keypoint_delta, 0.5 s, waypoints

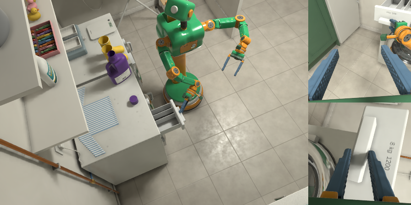R -3 1609 714, -50 32 -80, -17 -95 -27, 29. L 332 1422 906, -50 42 -76, -84 0 54, 76. Camera 2366, -11 89 44, 99 12 0

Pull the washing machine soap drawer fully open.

R529499510502497499504507501 L499500500
